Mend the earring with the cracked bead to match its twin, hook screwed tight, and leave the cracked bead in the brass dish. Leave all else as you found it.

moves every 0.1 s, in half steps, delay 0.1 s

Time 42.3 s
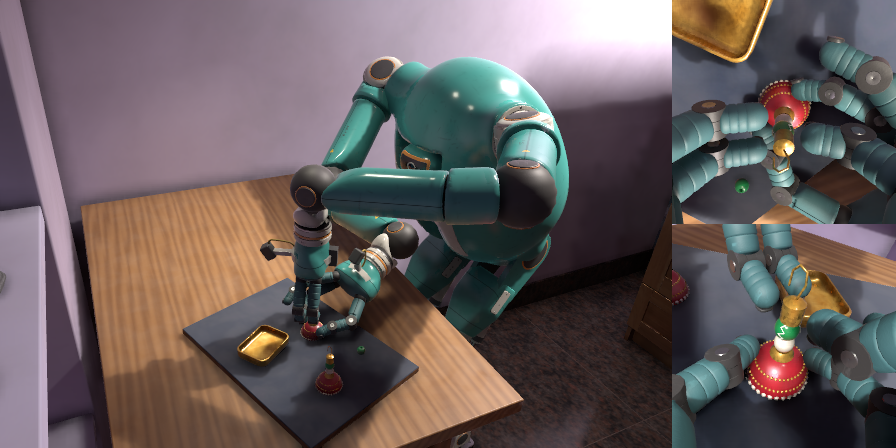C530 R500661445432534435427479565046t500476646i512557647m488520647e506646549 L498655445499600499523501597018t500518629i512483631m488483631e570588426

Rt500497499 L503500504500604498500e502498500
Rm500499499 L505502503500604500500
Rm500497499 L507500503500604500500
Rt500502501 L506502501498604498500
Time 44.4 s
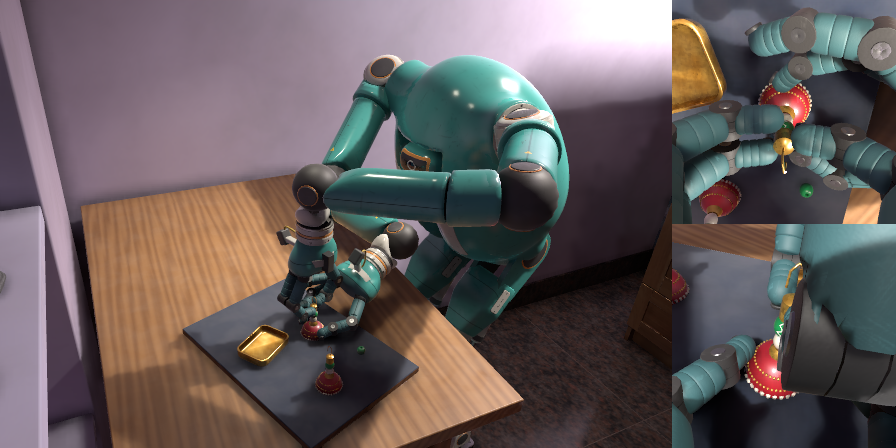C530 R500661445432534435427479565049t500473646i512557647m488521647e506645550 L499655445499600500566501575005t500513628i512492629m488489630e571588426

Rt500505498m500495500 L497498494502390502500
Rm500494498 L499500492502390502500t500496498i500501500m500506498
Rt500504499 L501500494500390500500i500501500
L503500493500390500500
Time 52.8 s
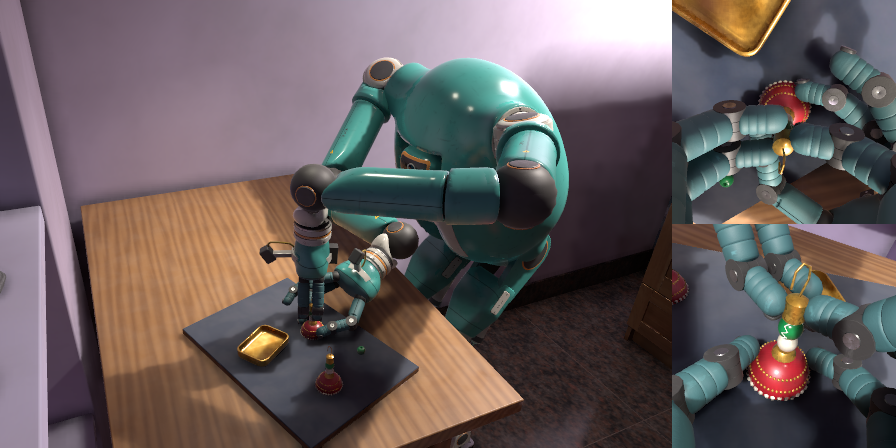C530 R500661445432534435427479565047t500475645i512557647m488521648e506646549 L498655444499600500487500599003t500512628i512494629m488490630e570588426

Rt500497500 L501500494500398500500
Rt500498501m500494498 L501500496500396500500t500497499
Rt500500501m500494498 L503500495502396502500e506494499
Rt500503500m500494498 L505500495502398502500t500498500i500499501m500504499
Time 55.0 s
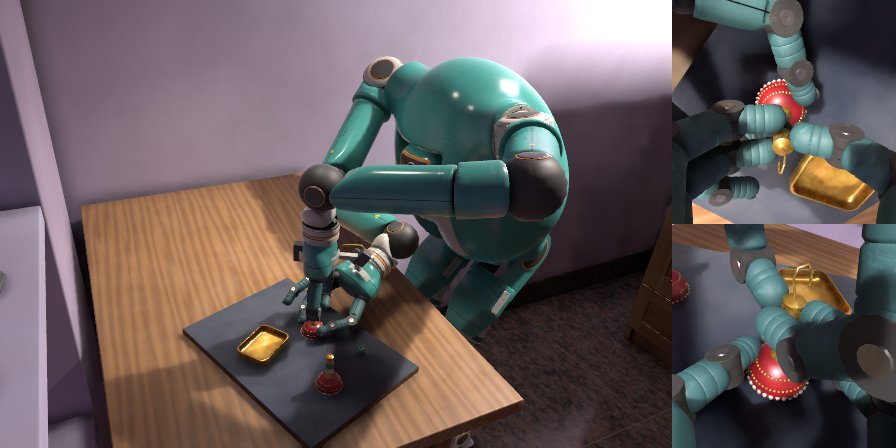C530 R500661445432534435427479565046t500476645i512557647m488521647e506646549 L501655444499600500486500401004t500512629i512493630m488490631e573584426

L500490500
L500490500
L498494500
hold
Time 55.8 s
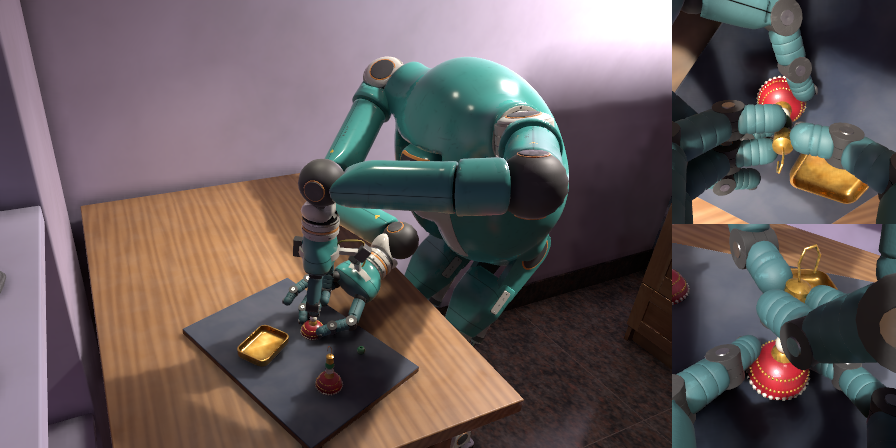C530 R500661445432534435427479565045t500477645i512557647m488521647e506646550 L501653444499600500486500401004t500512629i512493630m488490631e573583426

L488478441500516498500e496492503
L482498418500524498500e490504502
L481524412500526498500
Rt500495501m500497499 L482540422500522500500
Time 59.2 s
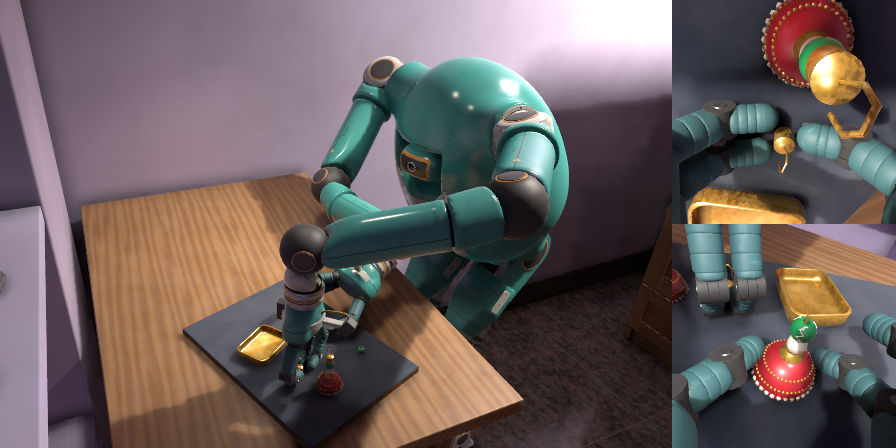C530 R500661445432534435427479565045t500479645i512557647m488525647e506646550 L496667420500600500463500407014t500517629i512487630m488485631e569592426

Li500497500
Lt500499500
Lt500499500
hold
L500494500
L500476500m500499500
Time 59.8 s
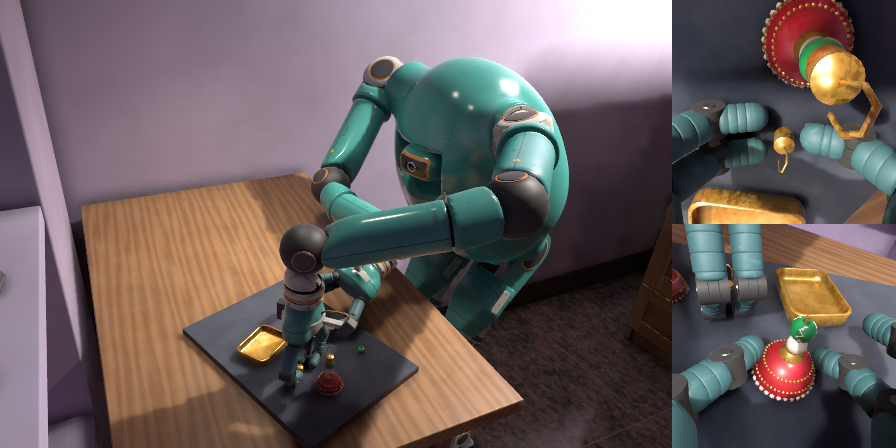C530 R500661445432534435427479565045t500479645i512557647m488525647e506646550 L496667420500600500463500407018t500518629i512483630m488483630e569592426

L500456502
L501440508500504500500
L503436518500510500500
L508450535500520498500
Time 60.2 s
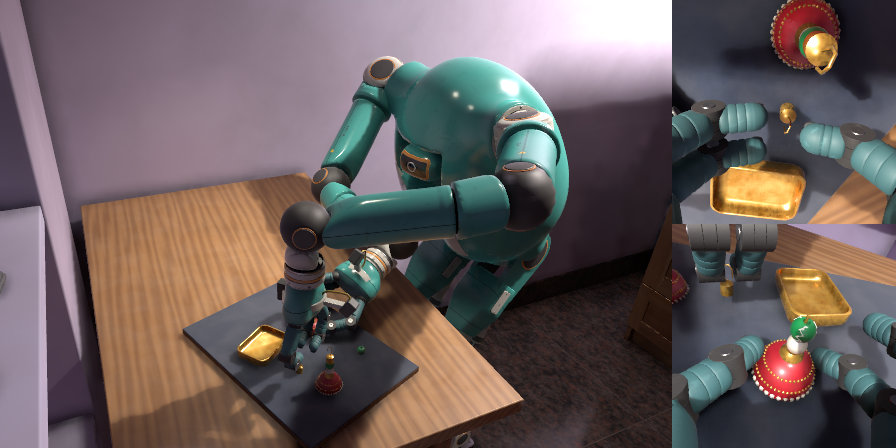C530 R500661445432534435427479565045t500479645i512557647m488525647e506646550 L496657421499600500461500408018t500518629i512483630m488482631e570588426

L511468553502530498500
L512486559502534500500
L512496559500534500500
L512502559500532500500
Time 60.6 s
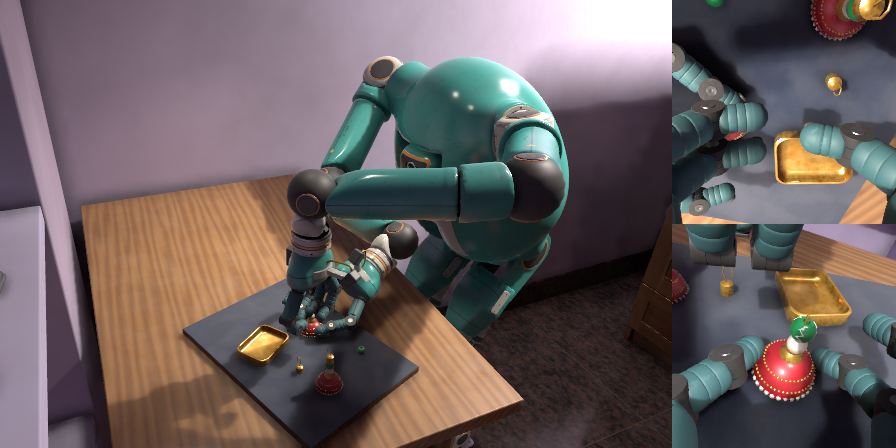C530 R500661445432534435427479565045t500479645i512557647m488525647e506646550 L498651433500600500442500419018t500518629i512483630m488482631e572585426

L511506553500530500500
L508520537500522500500
L504530522502512500500
L501532508
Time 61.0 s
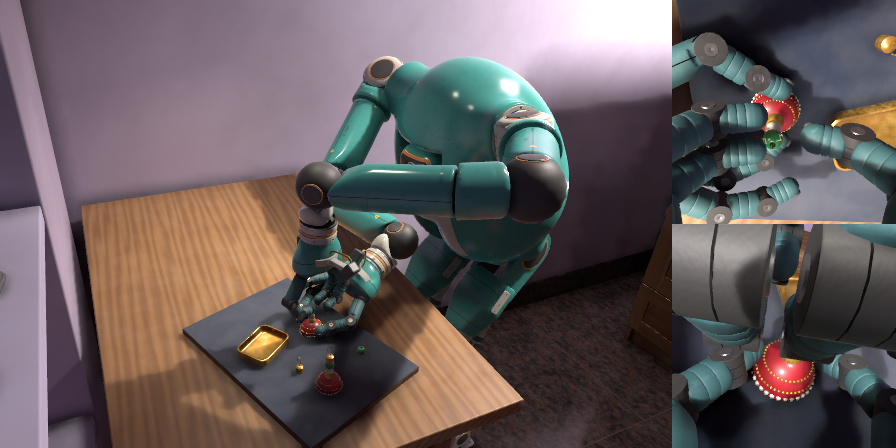C530 R500661445432534435427479565045t500479645i512557647m488525647e506646550 L500654442500600500427500432018t500518629i512483630m488482631e573585426

L500526502
L500514500
L500504500
hold
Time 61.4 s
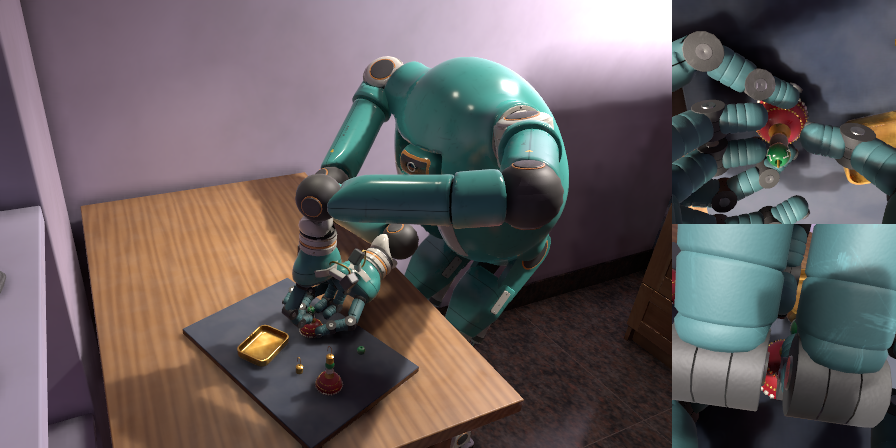C530 R500661445432534435427479565045t500479645i512557647m488525647e506646550 L500658443500600501427500432018t500518629i512483630m488482631e572587425

hold
L495500507498502498500t500495500i500505500m500505500
L492500514
Lm500505500
L498500502t500497500i500504500m500505500
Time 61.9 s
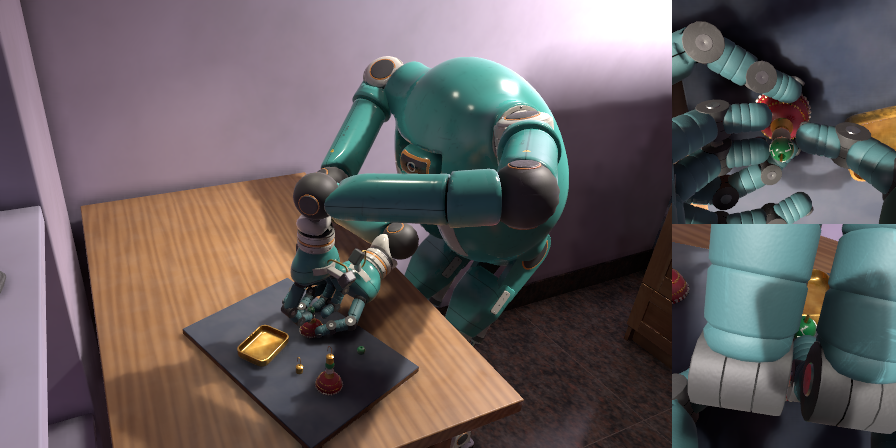C530 R500661445432534435427479565045t500479645i512557647m488525647e506646550 L500658445501600500426500433012t500515629i512486630m488486631e571587426

Lt500501500i500501500m500501500
L498498500t500499498i500501499m500501498
L500490500t500498498i500501499m500502498e498486502
L500480500t500496498i500502499m500503498e500484502
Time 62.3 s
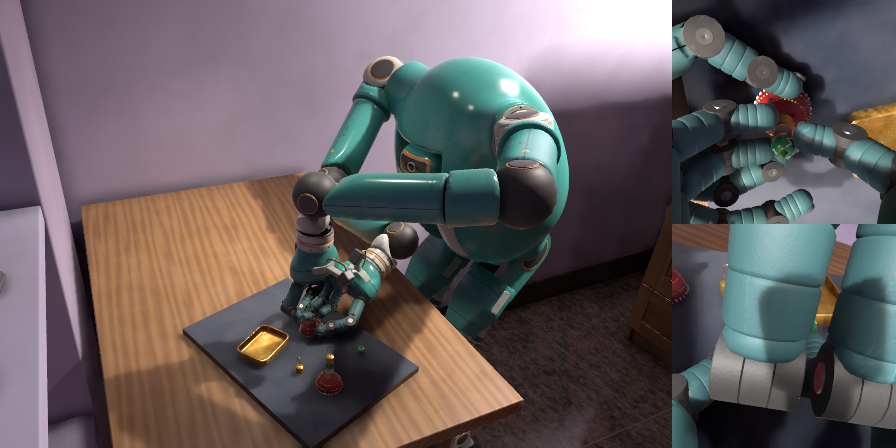C530 R500661445432534435427479565045t500479645i512557647m488525647e506646550 L499658445501600500426500433009t500514629i512489630m488487631e570587426

L500472500t500497499
L498474498m500504499
Rt500494501 L480474489500492500500i500502500
Rt500491501 L460478479500480500500
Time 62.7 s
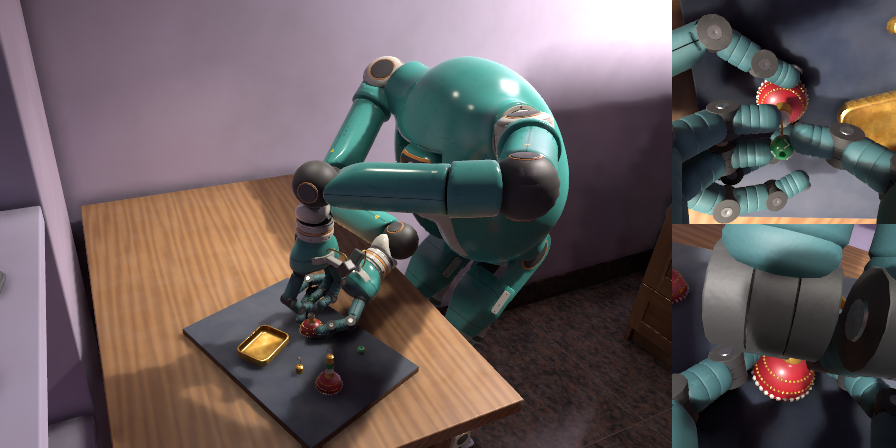C530 R500661445432534435427479565045t500479645i512557647m488525647e506646550 L499653445500600500426500433006t500512628i512490629m488488630e571584426

Rt500491501 L444486467500472500500t500497499m500504499
Rt500493500 L434500461500466500500m500505498
Rt500501499m500497499 L434520461500466500500i500501500
Rt500505499 L444536467498472500500t500497498i500501499
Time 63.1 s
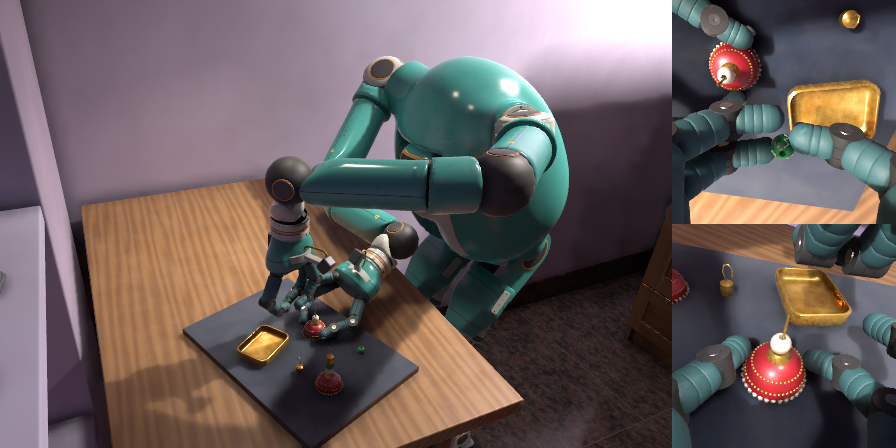C530 R500661445432534435427479565052t500469646i512557647m488519646e506646550 L488650438501600500441500420005t500512629i512492629m488488631e562585430

L468528481498484502500t500496498m500506497
Rt500507500 Li500502499
Rt500508500 Li500501500
L500500500500500500500
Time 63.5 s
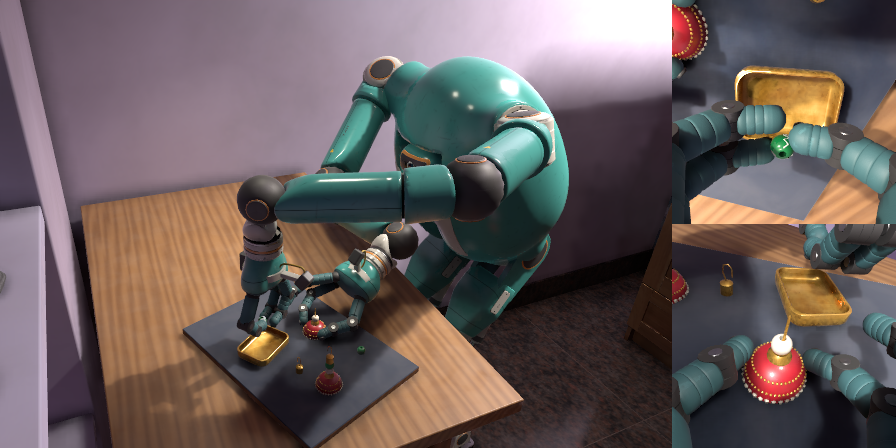C530 R500661445432534435427479565049t500472646i512557647m488519646e506646550 L480655434500600500452500412004t500511628i512493628m488488631e554589433

Rt500501500m500498500
Rt500497499m500499499
Rt500495499i500502500m500500499
Rt500495500i500504500m500502500
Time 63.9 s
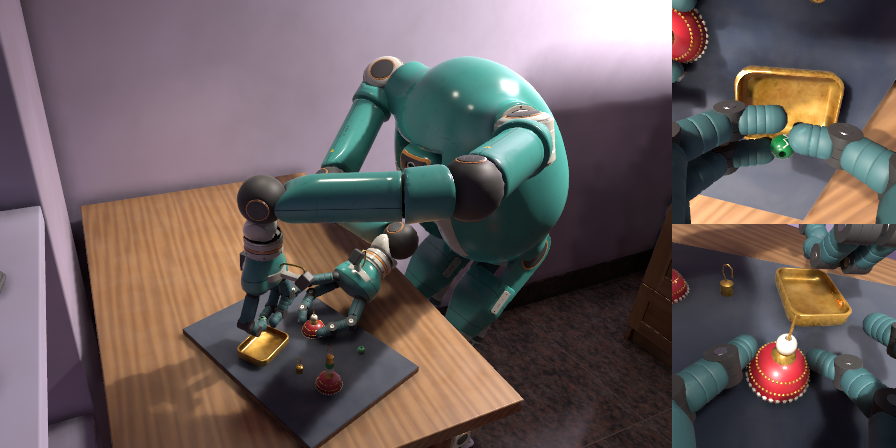C530 R500661445432534435427479565049t500474646i512557647m488521647e506646550 L480655434500600500452500412003t500511628i512494629m488488631e554589433

Rt500495500i500504500m500503500
Rt500492500i500501500m500508500
Rt500492500i500497500m500515500
Ri500495500
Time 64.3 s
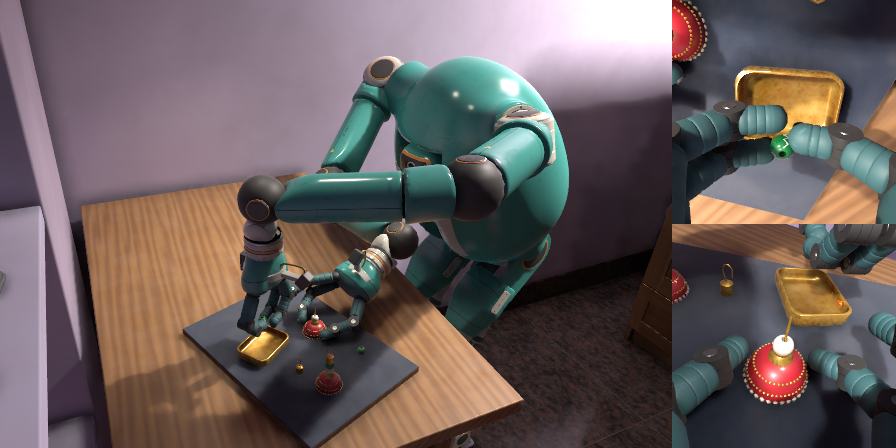C530 R500661445432534435427479565059t500467646i512561647m488524646e506646550 L480655434500600500452500412003t500511628i512494629m488488631e554589433

Ri500494500
Ri500493500
Ri500493500
Ri500493500
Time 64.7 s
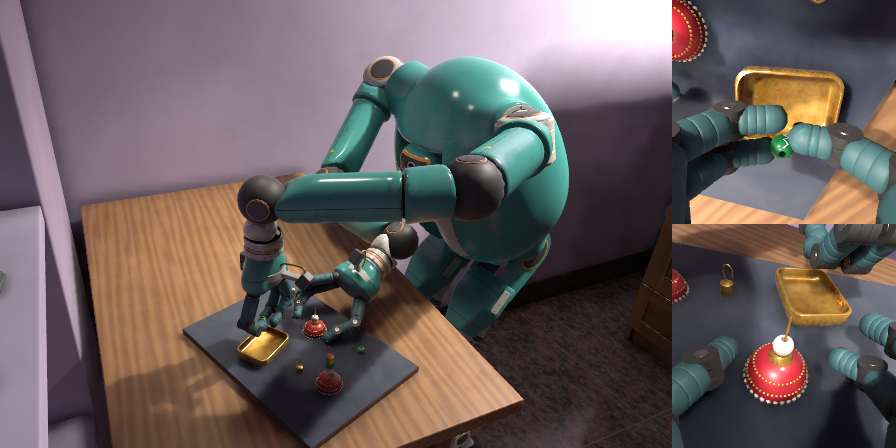C530 R500661445432534435427479565067t500461646i512554647m488537646e506646550 L480655434500600500452500412003t500511628i512494629m488488631e554589433

Ri500493500
R502500502i500493500
R505500505i500493500
R505500507i500493500
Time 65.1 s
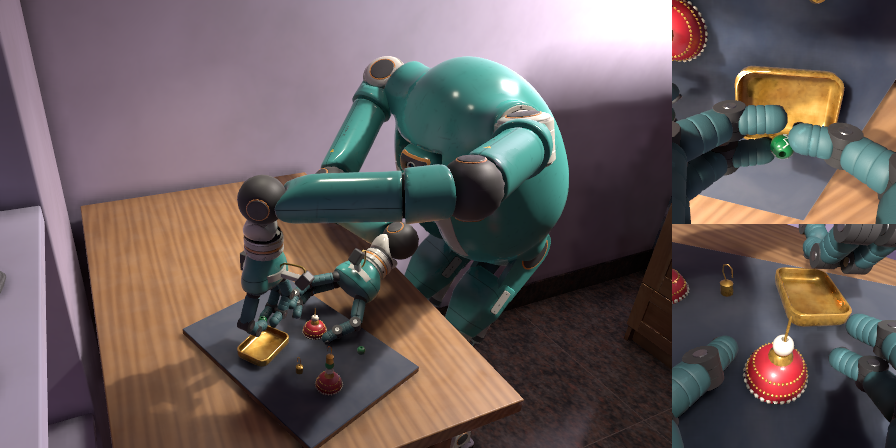C530 R500661445432534435427479565063t500461646i512546646m488537646e506646550 L480655434500600500452500412003t500511628i512494629m488488631e554589433

Ri500494500
hold
R500500500 Lt500497499m500507496
hold
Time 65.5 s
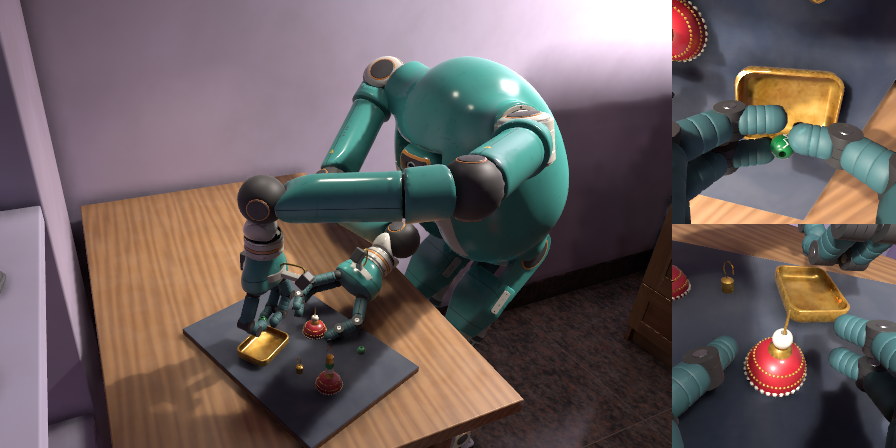C530 R501661446432534435427479565059t500461646i512539647m488537646e506646550 L480655434500600500452500412003t500511628i512494629m488488631e554589433

Rt500509500i500509500m500495501
hold
Rt500509500i500509500m500495501
Rt500507499i500509499m500494500
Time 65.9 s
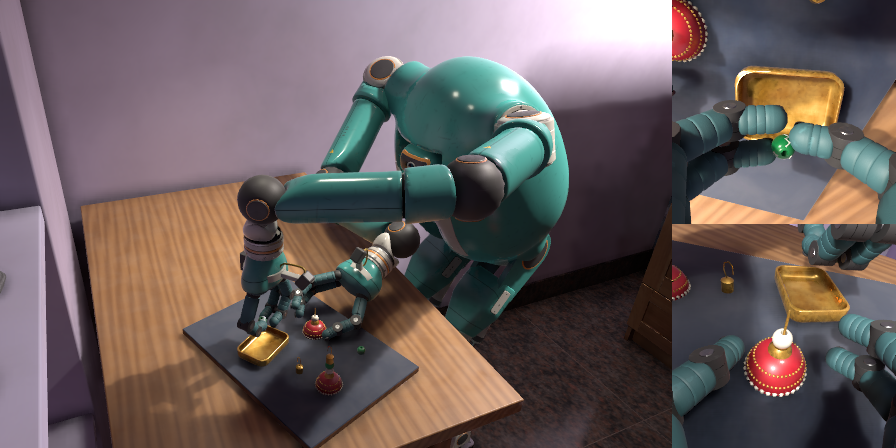C530 R501661446432534435427479565055t500467646i512544647m488534647e506646550 L480655434500600500452500412003t500512629i512494629m488489630e554589433

Ri500508499m500494500
Rt500503500i500507500m500494500
Rm500494500
Ri500503500m500494499
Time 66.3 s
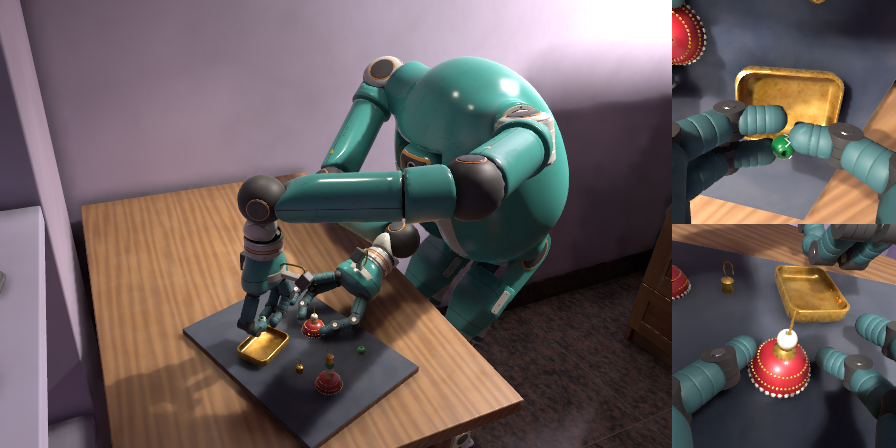C530 R501661446432534435427479565049t500474645i512553646m488527647e506646550 L480655434500600500452500412003t500512629i512494629m488489630e554589433

Ri500503500m500494499
Ri500502500
Rm500495500
Lm500506498
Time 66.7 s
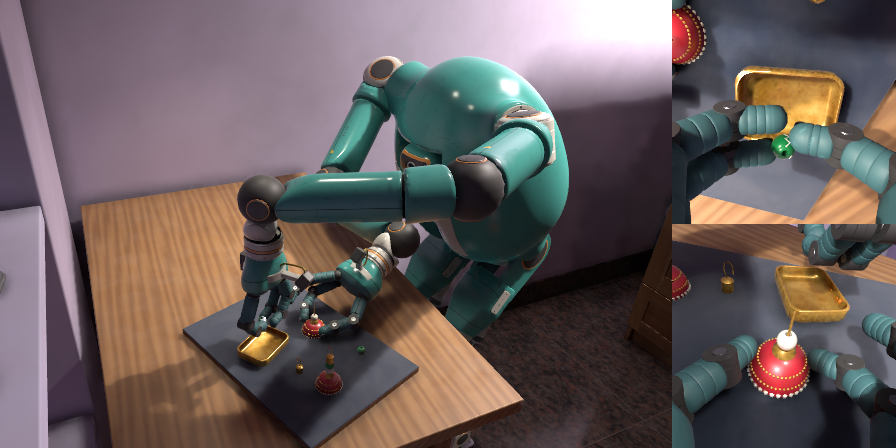C530 R501661446432534435427479565048t500474646i512557646m488522646e506646550 L480655434500600500452500412003t500512629i512494629m488489630e554589433

Rt500501499
Rm500495500
Rt500503498m500494499 L498498498
Rm500494499 L498504498500498500500
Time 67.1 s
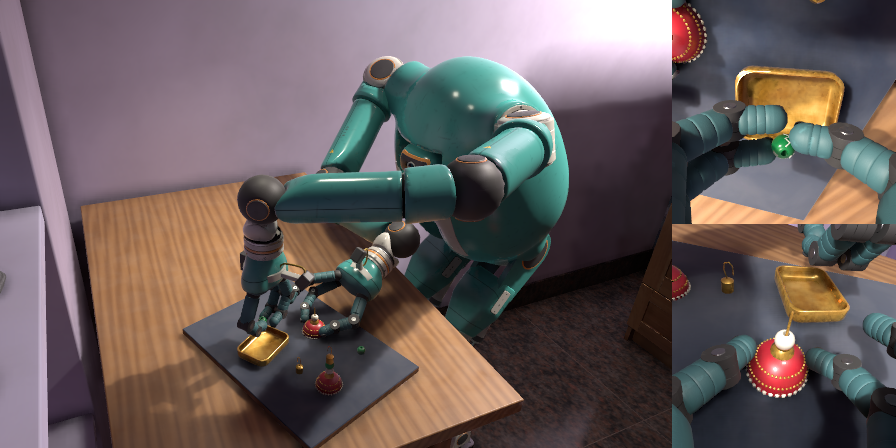C530 R501661446432534435427479565048t500473645i512557646m488521647e506646550 L480655434500600500452500412003t500512629i512494629m488489630e554589433

Rt500504499m500493498 L495522497m500505498
L495534497500498500500t500497499
L496522499500498500500
Li500499501
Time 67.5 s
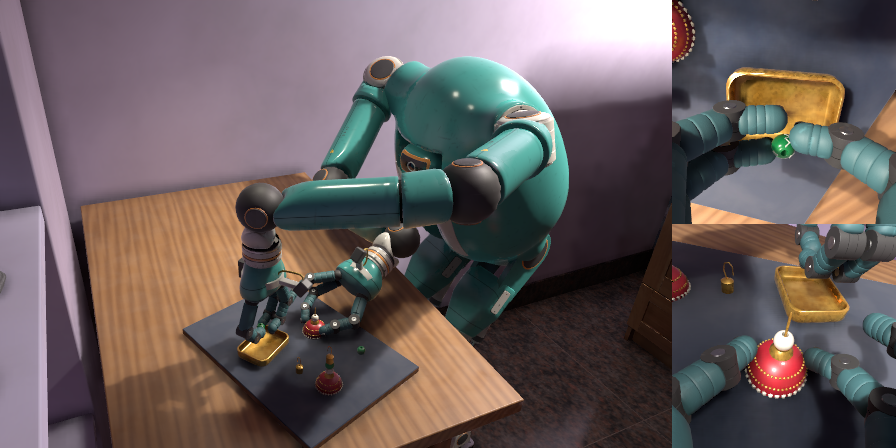C530 R501661446432534435427479565047t500474645i512557646m488520647e506646550 L480659433500600500453500412004t500512629i512494629m488489631e553591434

hold
hold
Lt500498499m500504498
L502504498500500502500
L502508498
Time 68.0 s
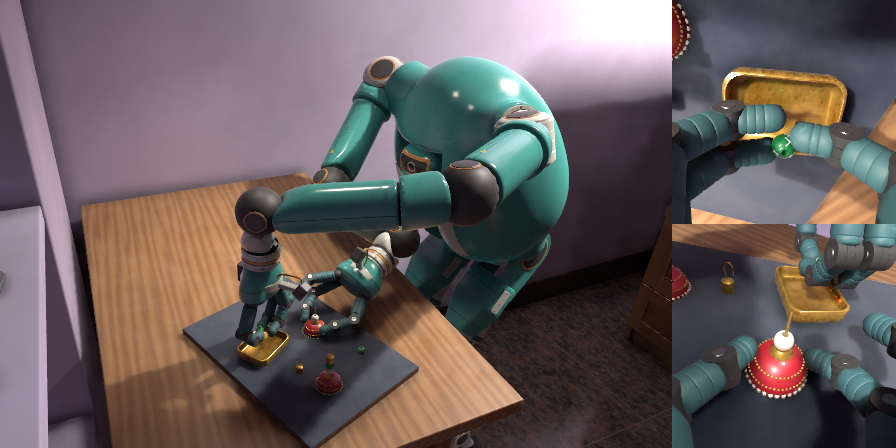C530 R501661446432534435427479565047t500474645i512557646m488520647e506646550 L479660433500600500453500412004t500512630i512493629m488489631e553591434

L502510498
L500508500
L500510500
L500510500
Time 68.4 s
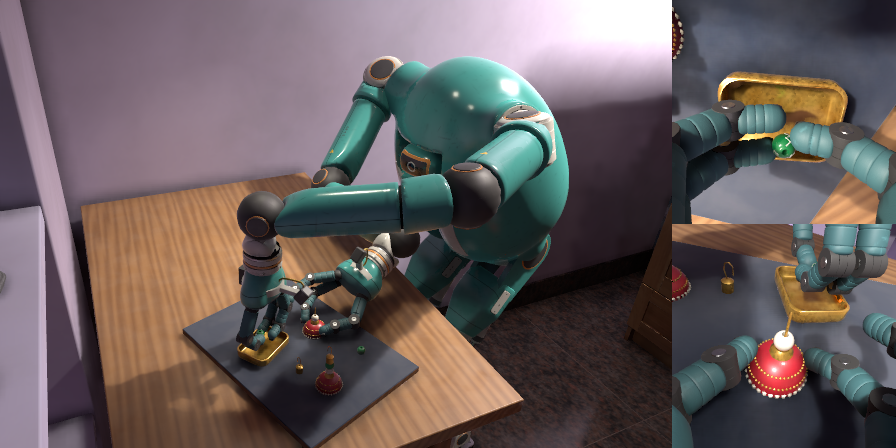C530 R501661446432534435427479565047t500474645i512557646m488520647e506646550 L479661433499600500453500411004t500512630i512493629m488489631e554592434

L500510500
L500508500
L500508500
L498508500
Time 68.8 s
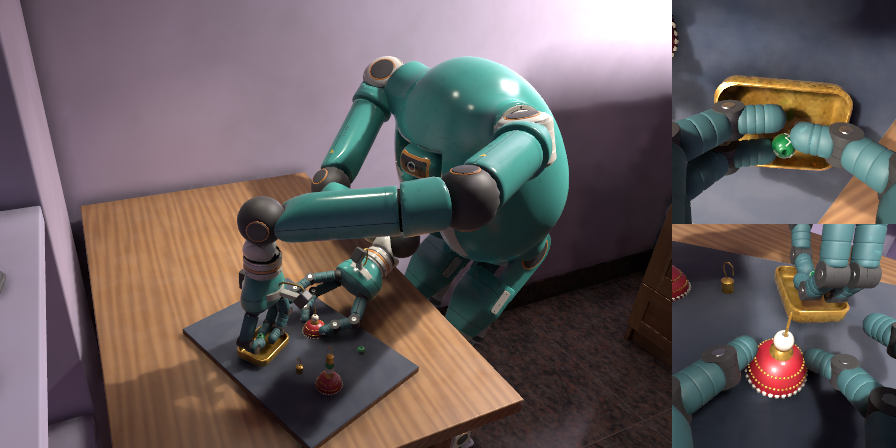C530 R501661446432534435427479565047t500474645i512557646m488520647e506646550 L479664433499600500453500412004t500512630i512493629m488489631e554593434

L498508500
L500508500
L502508500
L500500500
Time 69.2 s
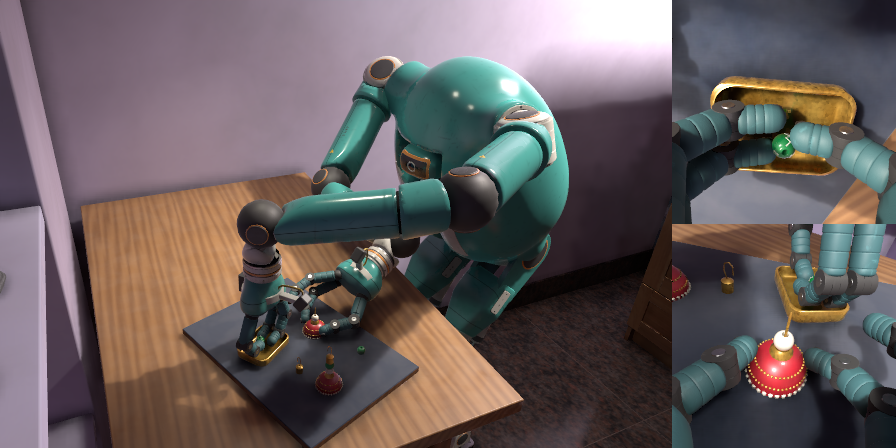C530 R501661446432534435427479565047t500474645i512557646m488520647e506646550 L479665433499600500453500412004t500512630i512493629m488489631e553594434

hold
R500500500
hold
hold
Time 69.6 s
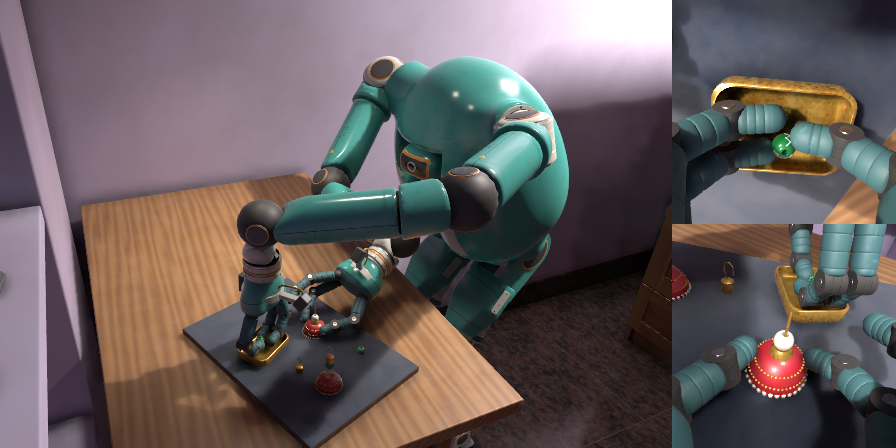C530 R501661446432534435427479565047t500474645i512557646m488520647e506646550 L479665433499600500453500412004t500512630i512493629m488489631e553594434

hold
L502500500t500499499m500502499
Lt500501500m500501500
Lt500502500i500498500m500499500
Lt500503500i500497500m500497500
Lt500504500i500495500m500495500
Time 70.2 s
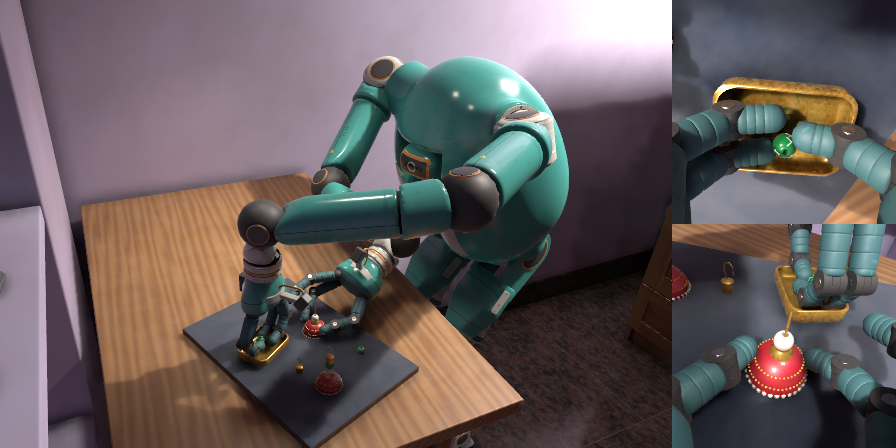C530 R501661446432534435427479565047t500474645i512557646m488520647e506646550 L479665433499600500453500412006t500514630i512492629m488488631e553594434

Lt500505500i500493500m500494500
Lt500505500i500493501m500494500
Lt500502499m500495500
Lt500500499i500497501
